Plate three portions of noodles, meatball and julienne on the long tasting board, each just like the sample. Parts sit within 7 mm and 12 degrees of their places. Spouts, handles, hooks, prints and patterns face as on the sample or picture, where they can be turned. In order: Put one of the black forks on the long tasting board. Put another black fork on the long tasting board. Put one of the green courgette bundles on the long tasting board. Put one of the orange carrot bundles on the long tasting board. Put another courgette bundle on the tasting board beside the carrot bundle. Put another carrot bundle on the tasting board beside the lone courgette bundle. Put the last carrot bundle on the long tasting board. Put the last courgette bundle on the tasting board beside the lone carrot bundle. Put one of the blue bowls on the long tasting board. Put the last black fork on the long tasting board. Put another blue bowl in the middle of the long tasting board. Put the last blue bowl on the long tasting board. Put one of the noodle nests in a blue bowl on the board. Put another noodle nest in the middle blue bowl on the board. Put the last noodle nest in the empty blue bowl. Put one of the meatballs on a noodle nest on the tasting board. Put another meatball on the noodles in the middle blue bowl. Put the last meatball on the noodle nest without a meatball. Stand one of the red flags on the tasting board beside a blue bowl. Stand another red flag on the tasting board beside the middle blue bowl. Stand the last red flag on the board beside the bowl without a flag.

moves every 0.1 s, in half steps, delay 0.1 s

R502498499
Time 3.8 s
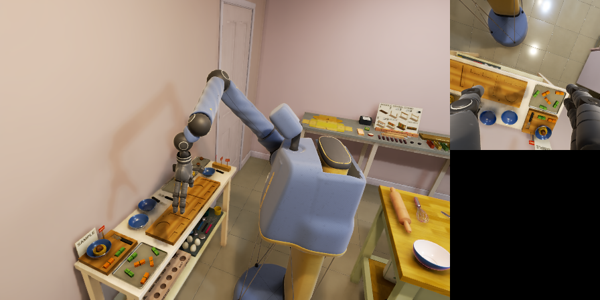C527 R464670469500600499484499401152t500408677i515590678m485590678e496566575

R502496499
R502488499e497492499
R503476496e497478499
R503464496e497468499
R504456498e499462498
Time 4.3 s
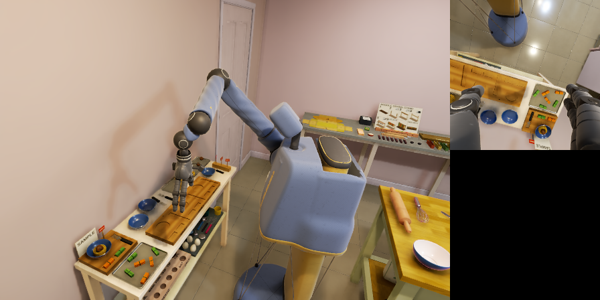C527 R464666469500600499484499401152t500408677i515590678m485590678e496562575

R502448499e502458499
R502448499e500458500
R503454496e497460499
R503458496e497460499
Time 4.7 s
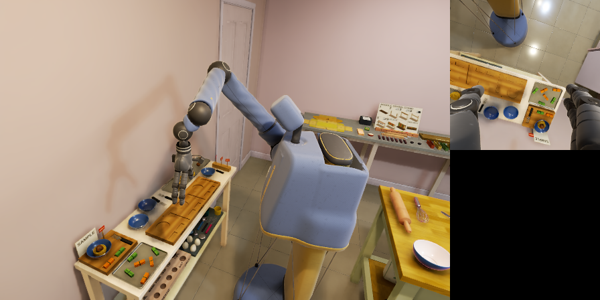C527 R464656470500600499484499401152t500408677i515590678m485590678e497552575

R503458496e497460499
R502456499e497460499
R502454499e497460499
R504458498e497462499
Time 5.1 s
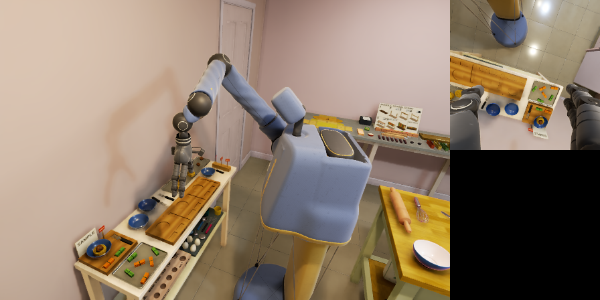C527 R464647470500600499484499401152t500408677i515590678m485590678e497543575

R504458498e497462499
R503460496e497462499
R501458497e497462499
R502458499e497462499
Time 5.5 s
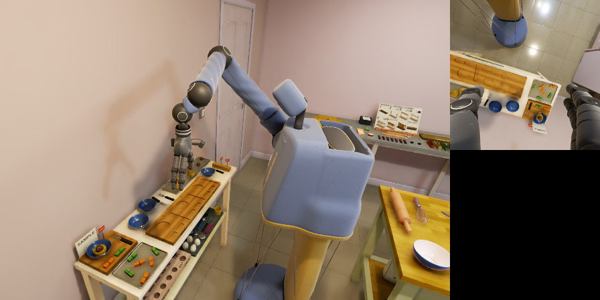C527 R464638469500600499484499401152t500408677i515590678m485590678e497534575

R504458498e497462499
R504456498e497462499
R503458496e497462499
R501458497e497462499
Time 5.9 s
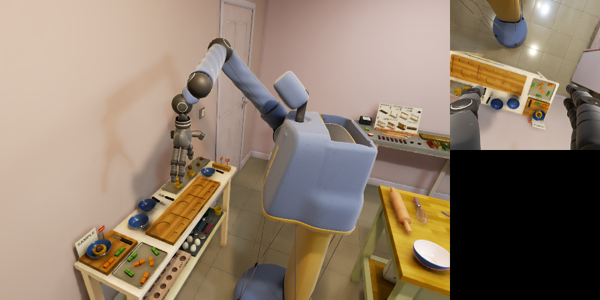C527 R464629470500600499484499401152t500408677i515590678m485590678e497525575

R504460498e497462499
R504462498e496464500
R504468498e493468499
R501480497e493478499
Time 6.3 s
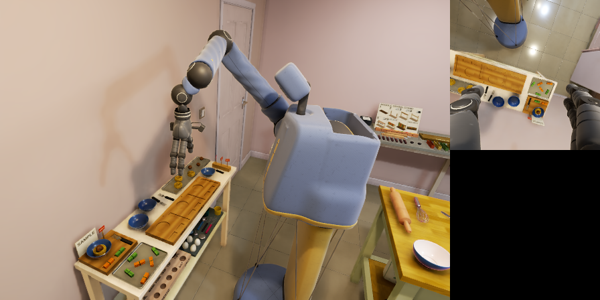C527 R464621470500600499484499401152t500408677i515590678m485590678e496517575

R501492497e495492498
hold
hold
hold
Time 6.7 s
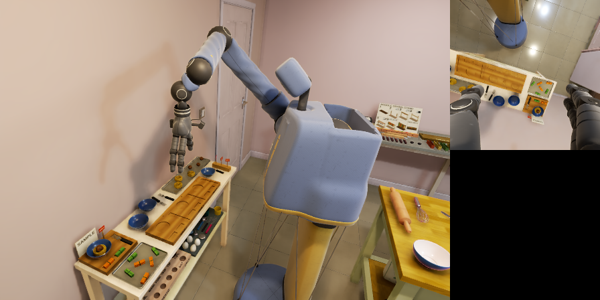C527 R464620469500600499484499401152t500408677i515590678m485590678e496516575

hold
B500501500
B499507497
B498517493
B497528489
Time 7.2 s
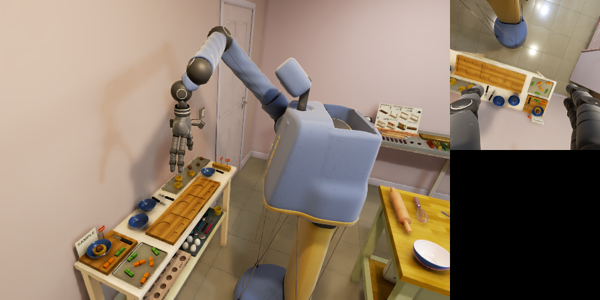C527 R464620469500600499483499401152t500408677i515590678m485590678e496516573

B496538485
B495547482
B495555479
B495561476
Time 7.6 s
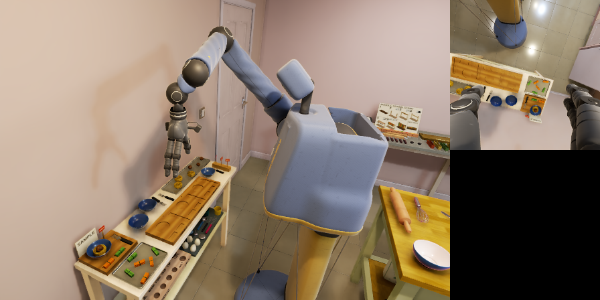C527 R461620457500600499479499402152t500408677i515590678m485590678e498516558

B494564475
B494565475
B494564475
B494561476
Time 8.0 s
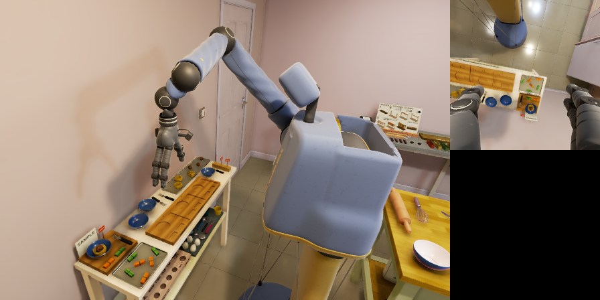C527 R454620441500600499472499404152t500408677i515590678m485590678e499516540

B494556479
B495549481
B496540484
B497529489
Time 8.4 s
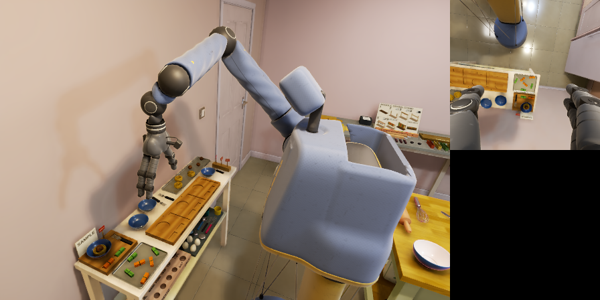C527 R448620427500600500466500406152t500408677i515590678m485590678e500516524

B498518493
hold
hold
hold
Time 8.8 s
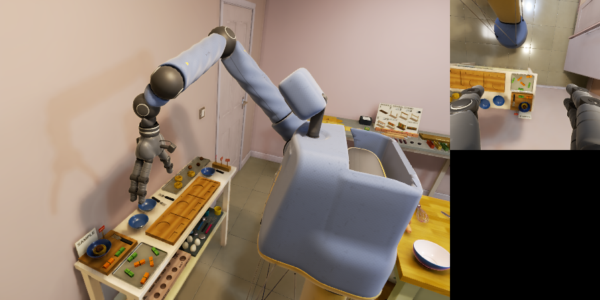C527 R446620424500600500464500407152t500408677i515590678m485590678e500516522

hold
hold
hold
Rt500509504i500495502m500495502
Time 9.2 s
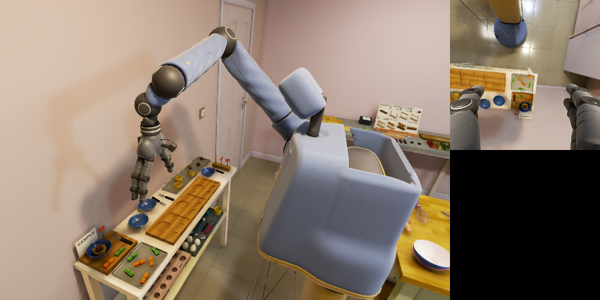C527 R447620424500600500464499407152t500408677i515590678m485590678e500516521

Rt500539512i500476509m500476509
Rt500579510i500449512m500449512
Rt500607490i500436509m500436509
Rt500601469i500444502m500444502
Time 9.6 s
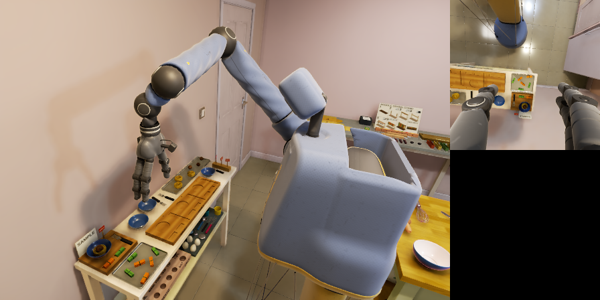C527 R447620424500600500464499407068t500466690i515556689m485556689e500516521

hold
hold
Rt500524483i500483498m500483498
Rt500521485i500483498m500483498
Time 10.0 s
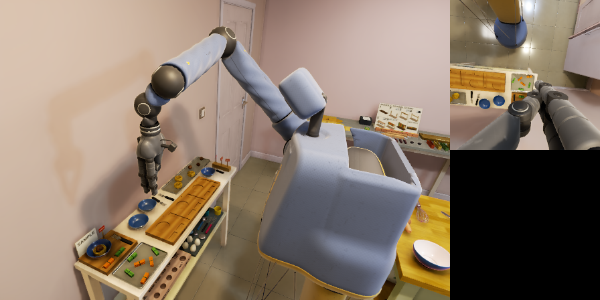C527 R447620424500600500464499407000t500524675i515530691m485530691e500516521

R505502509500496500500t500522483i500484498m500484498
R510508527500488500500t500521484i500487498m500487498
R518518559500476500500t500523481i500488499m500488499
R525526589500466500500i500487499m500487499e521504586
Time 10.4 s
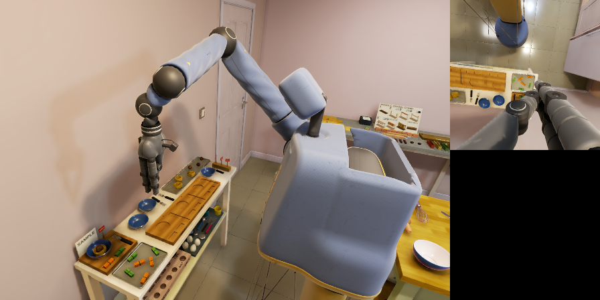C527 R448621428499600500470499405000t500524675i515529691m485529691e501516528

R532532610497458499500t500524480i500487499m500487499e530506604
R536536619497452499500t500523480i500492499m500492499e539508611
R535538622500450500500t500524479i500491499m500491499e542512609
R534538620500452500500t500524479i500490499m500490499e545514605
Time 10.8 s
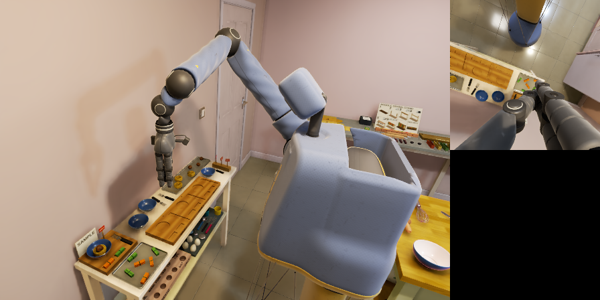C527 R454629452500600498502498400000t500522675i515530692m485530692e509518551

R534538618499452498500t500524479i500490499m500490499e547516602
R534538618501450497500t500525477i500491499m500491499e552516597
R533540621502450499500t500525478e554520593
R534540620500452500500t500525477e558524592
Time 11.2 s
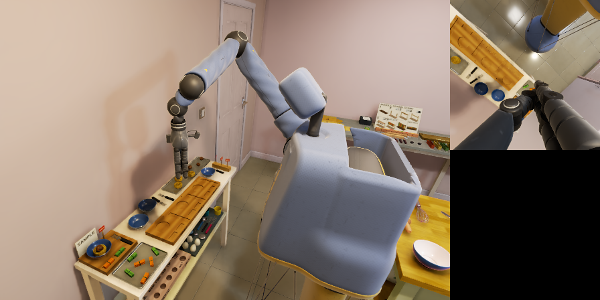C527 R461638479501600497538497407000t500521675i515528692m485528692e521521572

R534540620500452500500i500493499m500493499e560526588
R534540618501450497500t500525476e560528583
R532540619502450499500e562530578
R531542617502452499500t500525477e566532576
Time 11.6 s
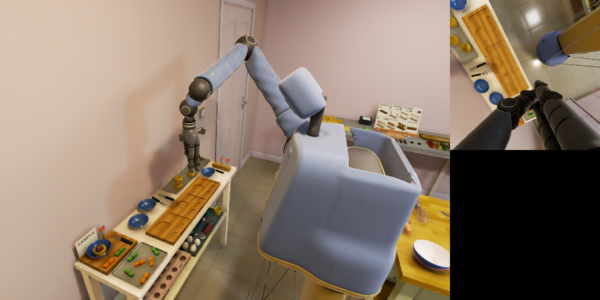C527 R468647505502600497568496427000t500519675i515527691m485527691e535527591

R534542618502452499500t500522480e566534573
R534542618502452499500t500522479e566536569
R532542619502452499500e567538566
R531544617502452499500e567540562
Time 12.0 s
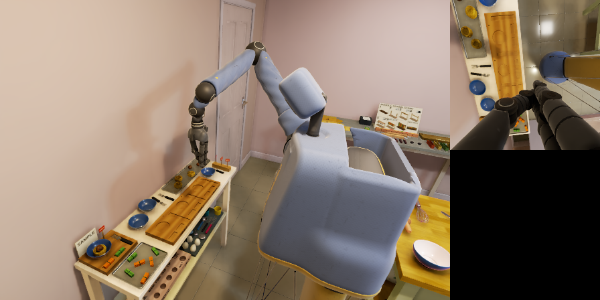C527 R475657532503600497589496455000t500517674i515525691m485525691e549535606

R531544617502450499500e567542557
R534544618502450499500t500524479i500497500m500497500e567544553
R534546618502452499500e565546549
R531546617503454501500e562546544
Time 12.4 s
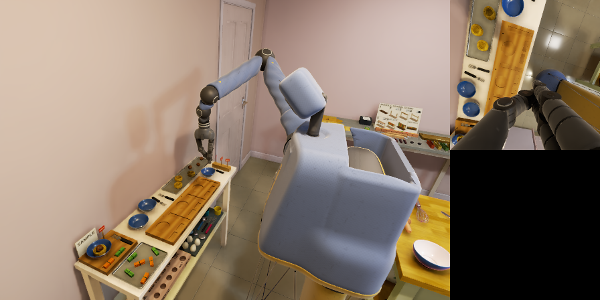C527 R482668558505600498599495490000t500518674i515525691m485525691e564544618

R529548618503452501500e563546541
R531548617504452500500e559548539
R531550617504454500500e557550535
R530552616504454498500e556548533
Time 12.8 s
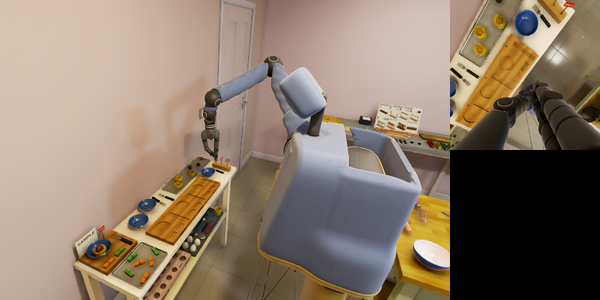C527 R489679583505600500597495525000t500519673i515526692m485526692e578554626

R529554614502454499500t500522481e553554531
R529558614503454501500t500522480e556578538
R528562612504454500500t500522481e561612547
R528564608504456500500t500522480e555606539
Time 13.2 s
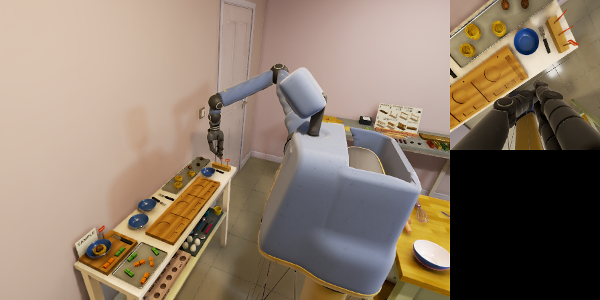C527 R496692608505600502583495556000t500519673i515526692m485526692e590571634

R528568603504460500500t500522481e544576524
R525574598504462500500t500522480e533552514
R520578580503468501500t500522481e523554513
R513574559504476503500e518562513
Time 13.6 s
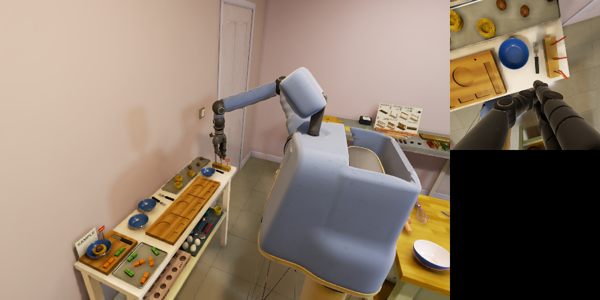C527 R502708630505600504563494578000t500519673i515526692m485526692e598585638

R508562536504486503500e508564511
R504542516503494501500e505554509
R499522503e501542506
R498510496e505528504
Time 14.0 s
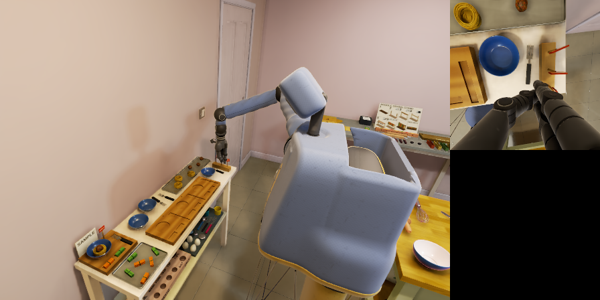C527 R503721637504600505555493583000t500519673i515526692m485526692e599595640

R499502498e504518503
Rt500522481e501516502
R501498497
hold
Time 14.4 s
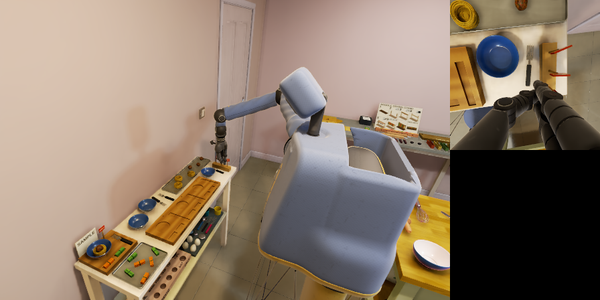C527 R503722637504600506555493583000t500519673i515526692m485526692e600598640

hold
hold
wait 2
R502492495
hold
